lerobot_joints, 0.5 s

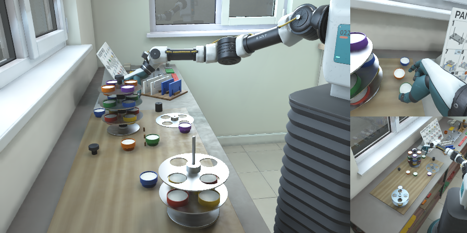R joints 22 65 51 76 -47 17, 447 -739 96, 35 31 -88, 66 -75 0, 48, tips 15 4 124, 15 89 126, 6 44 74, -10 40 66, -21 39 59. Torso joints 316. Base. Camera 952 469 504, -49 -79 -36, -85 53 -1
{"j1.pos": 22.1, "j2.pos": 64.8, "j3.pos": 50.8, "j4.pos": 76.0, "j5.pos": -47.2, "j6.pos": 16.7, "grip.pos": 50, "thumb_x.pos": 14.9, "thumb_y.pos": 3.8, "thumb_z.pos": 124.5, "index_x.pos": 15.4, "index_y.pos": 89.1, "index_z.pos": 125.6, "middle_x.pos": 6.1, "middle_y.pos": 43.7, "middle_z.pos": 74.0, "ring_x.pos": -10.0, "ring_y.pos": 40.3, "ring_z.pos": 66.1, "little_x.pos": -21.2, "little_y.pos": 39.4, "little_z.pos": 59.3, "t1.pos": 315.5, "forward.pos": 0.0, "left.pos": 0.0, "turn_left.pos": 0.0}

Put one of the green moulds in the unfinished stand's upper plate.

{"j1.pos": 21.3, "j2.pos": 63.2, "j3.pos": 48.8, "j4.pos": 76.5, "j5.pos": -45.0, "j6.pos": 14.7, "grip.pos": 50, "thumb_x.pos": 14.7, "thumb_y.pos": 3.9, "thumb_z.pos": 124.5, "index_x.pos": 15.4, "index_y.pos": 89.3, "index_z.pos": 125.6, "middle_x.pos": 5.8, "middle_y.pos": 43.8, "middle_z.pos": 73.3, "ring_x.pos": -10.1, "ring_y.pos": 40.4, "ring_z.pos": 65.6, "little_x.pos": -20.9, "little_y.pos": 39.4, "little_z.pos": 59.4, "t1.pos": 315.6, "forward.pos": -0.1, "left.pos": 0.0, "turn_left.pos": 0.0}
